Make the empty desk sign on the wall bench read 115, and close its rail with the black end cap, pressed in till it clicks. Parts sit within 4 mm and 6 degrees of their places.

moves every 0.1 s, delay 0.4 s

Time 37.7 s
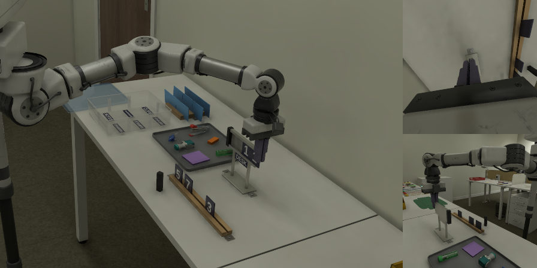C527 R552685573500600500413499450011e468622605

hold
R504499494
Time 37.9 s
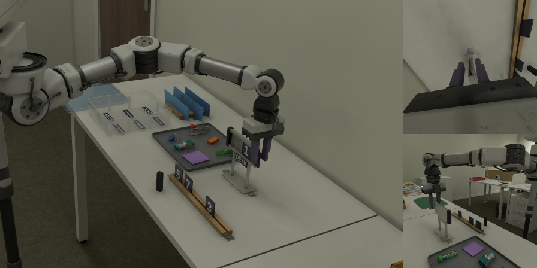C527 R552685573500600500413499450026e468622605

R505498487
R498498478
R486499475
R469502478
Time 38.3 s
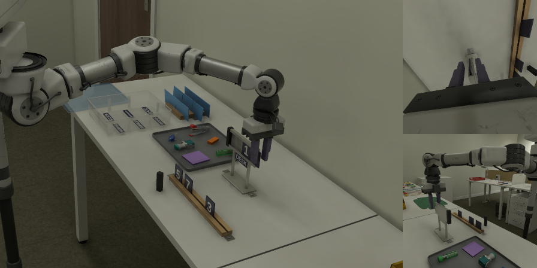C527 R552684573500600500413500450026e468622605

R454506486
R446510500500500500500
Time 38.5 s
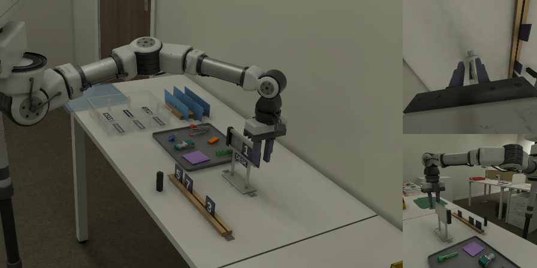C527 R553684569499600500413499450026e469622603

R446512511
R448514520
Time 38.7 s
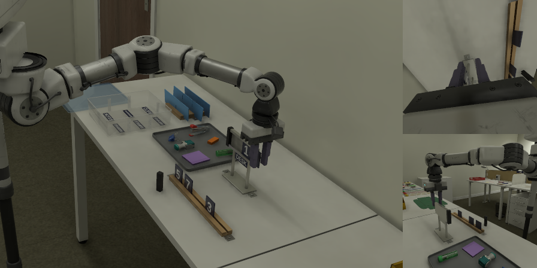C527 R549684565500600500413500450026e469621604

R449514524
R450515526
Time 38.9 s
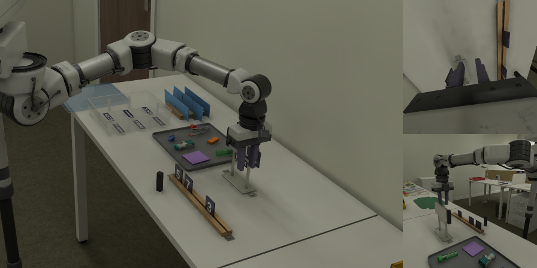C527 R539685563500600500413500450026e464619609

R451514526
R455513523
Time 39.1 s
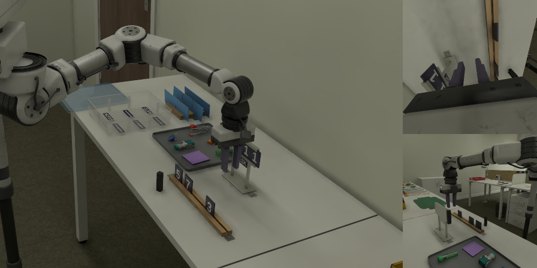C527 R526689567500600500413500450026e453618620

R461511521
R471509515
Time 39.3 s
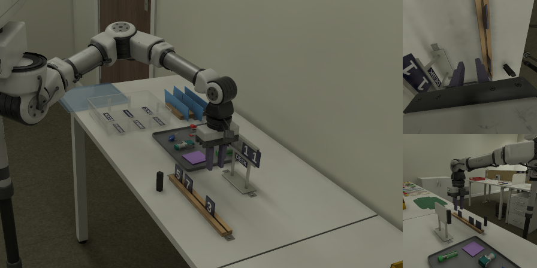C527 R516691573500600500413500450026e444618626

R480506510
R490503505
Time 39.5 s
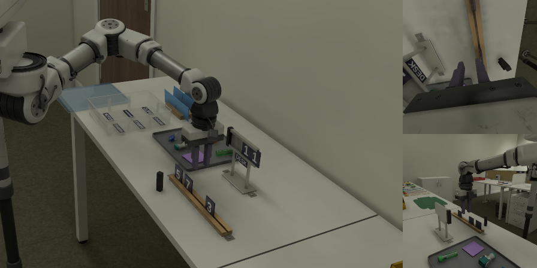C527 R509694577500600500413500450026e440618629

hold
hold
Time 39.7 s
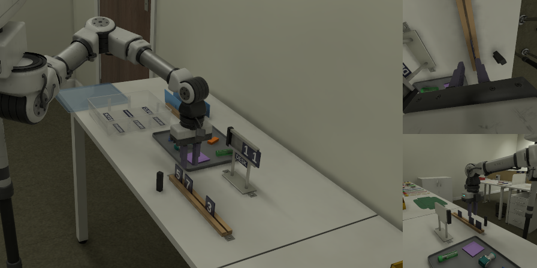C527 R500696581500600500413500450026e429618634

hold
R500506500
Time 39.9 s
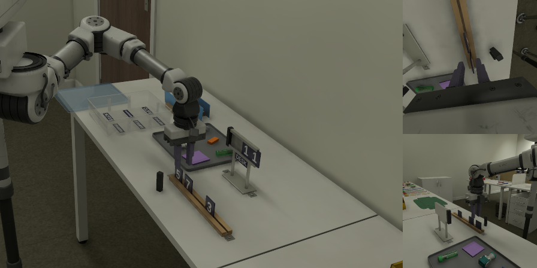C527 R498697582500600500413500450026e427618635

R500512500500500500497
R500519500
R501523500
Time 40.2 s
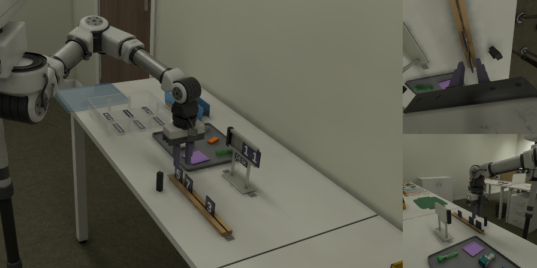C527 R498697583500600500413500450026e427618635

R500521500
R500516499
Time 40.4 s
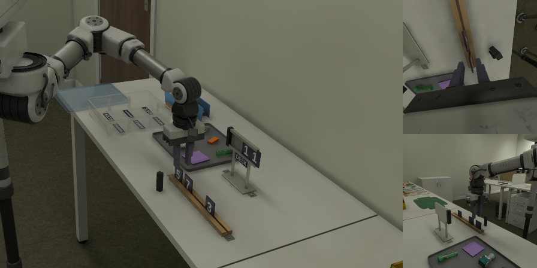C527 R498697583500600500413500450026e427618635

R500508499
R500503500
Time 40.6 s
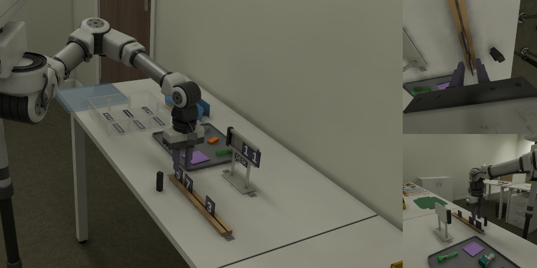C527 R498702583500600500413500450024e428621635

hold
R500500500500500500477
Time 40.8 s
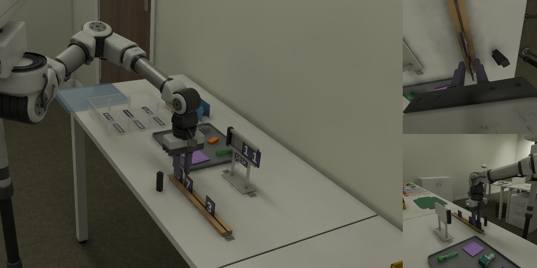C527 R498706583500600500413499450023e429623635

R500500500
hold
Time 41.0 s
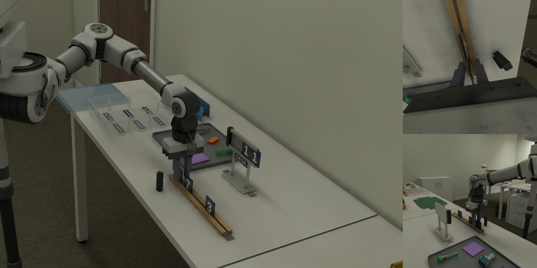C527 R498708582500600499413499450023e429623635

hold
hold
hold
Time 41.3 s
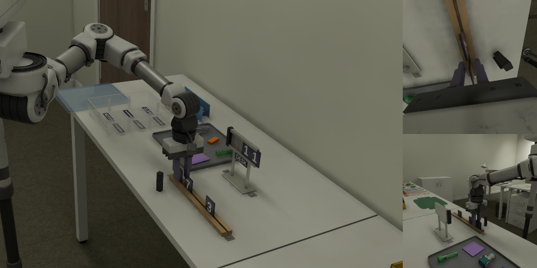C527 R498708582500600500413500450023e429623635

hold
hold
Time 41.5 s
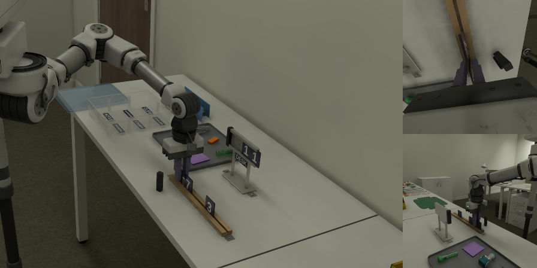C527 R498708582500600499413500450004e429623635

R500494500
R500486500
R501474500
R503466498
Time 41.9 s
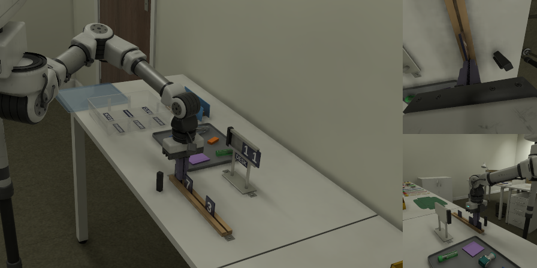C527 R498708582500600499413500450003e429623635

R514462493
R526464488
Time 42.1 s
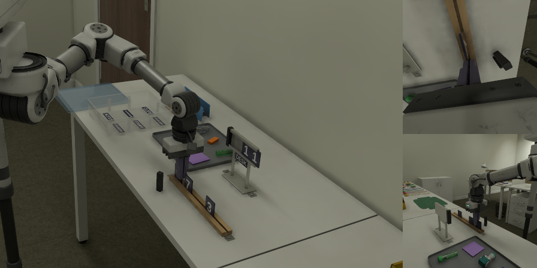C527 R498705583500600500413500450003e428622635

R538474482
R546486479
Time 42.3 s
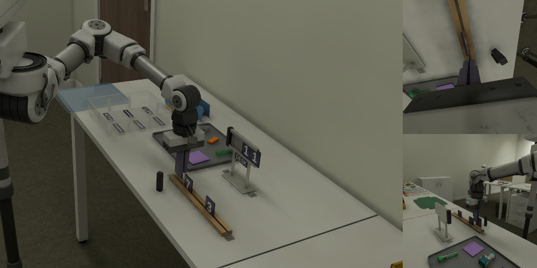C527 R498701582500600500413500450003e428620635

R550494477
R550497477
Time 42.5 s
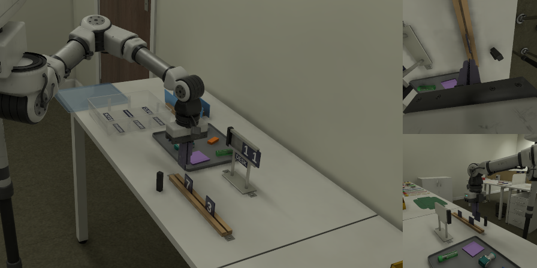C527 R503691580500600500413500450003e431615632

R549497477
R550496477
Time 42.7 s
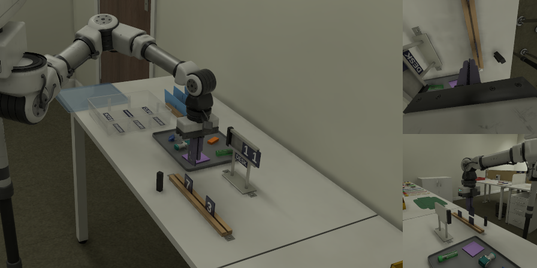C527 R509688577499600500413499450003e435615631

R550496477
R550496478
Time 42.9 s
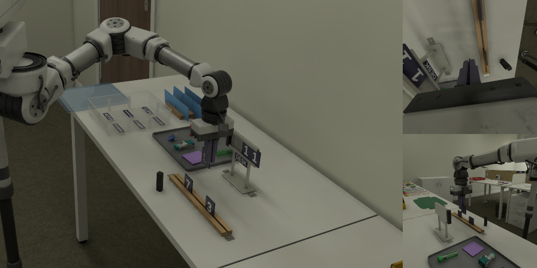C527 R520687572499600499413499450003e445615625

R550497479
R549497482
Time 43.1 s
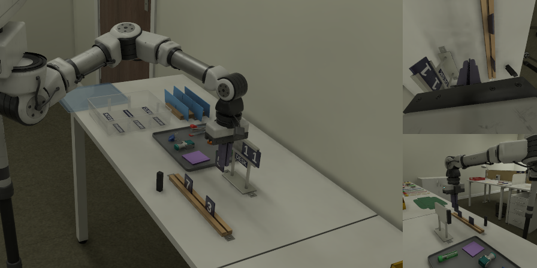C527 R532686566499600500413499450003e457617616

R540498497
R527498514
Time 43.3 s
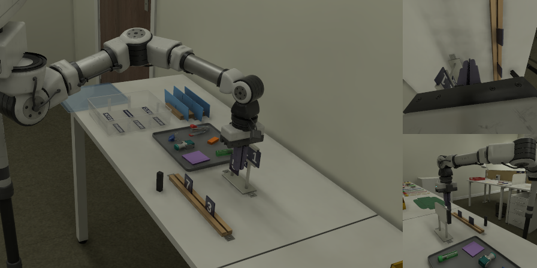C527 R542686561499600500413499450003e465619608

R512499522
R501500518
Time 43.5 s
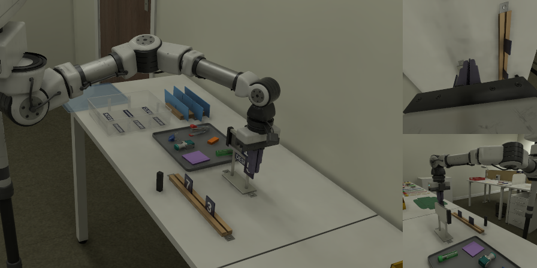C527 R549685557499600500413499450003e469620603

R497501510
hold
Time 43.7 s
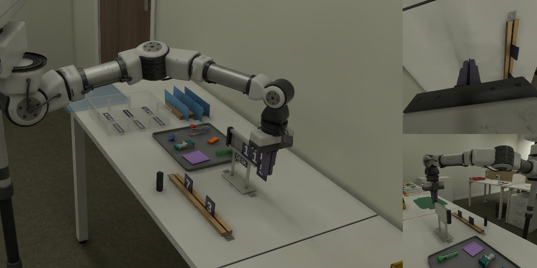C527 R558685558499600500413499450003e475622594

hold
hold
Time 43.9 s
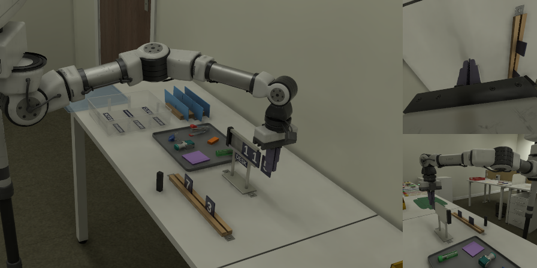C527 R558685562500600500413500450003e474623595

R499499501
R498499503
